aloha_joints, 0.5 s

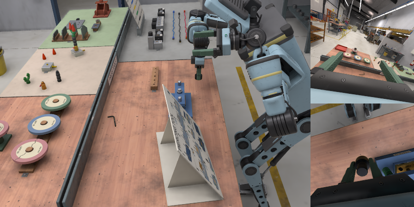R joints 126 32 -91 128 -87 87 -83, 375 -91 105, 5 2 -100, 3 100 2, 39. L joints 73 80 22 129 77 -76 -137, 413 410 511, 99 -11 -7, -10 -98 16, 110. Torso joints 373. Base. Camera 477 1587 1013, 7 -84 -54, -100 -5 -7
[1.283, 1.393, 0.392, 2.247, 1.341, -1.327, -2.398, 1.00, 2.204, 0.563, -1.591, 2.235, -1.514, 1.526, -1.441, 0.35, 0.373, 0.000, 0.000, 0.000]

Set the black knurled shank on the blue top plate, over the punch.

[1.290, 1.405, 0.387, 2.242, 1.347, -1.319, -2.396, 1.00, 2.267, 0.305, -1.518, 1.932, -1.451, 1.553, -1.834, 0.25, 0.372, 0.000, 0.000, 0.000]
